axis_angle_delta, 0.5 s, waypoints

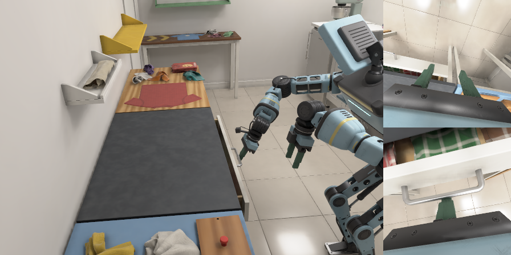R 650 -159 710, 45 -3 -89, -1 -100 3, 0. L 538 210 929, 21 0 -98, 1 100 0, 61. Base. Camera 968 1164 1600, -5 -88 -46, -100 8 -4

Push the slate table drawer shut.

right position: 0.8 0.0 0.2; rotation: -0.15 -0.99 -0.07 0.4
left position: 0.0 0.0 0.0; rotation: 0.11 -0.57 0.81 0.1
base: 0.0 0.0 0.0
